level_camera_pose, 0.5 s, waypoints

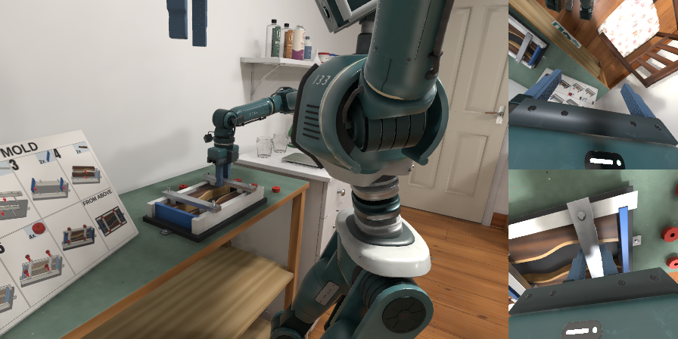R -90 354 1035, -1 100 0, 53 0 85, 26. L -88 -46 474, 0 100 0, -4 0 -100, 110. Base. Camera 1262, 1 28 96, 100 -4 0
R477588509499600500553500585026 L478488368500600500496500400110 B500500500

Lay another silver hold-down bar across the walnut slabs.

R478591509499600500553500585000
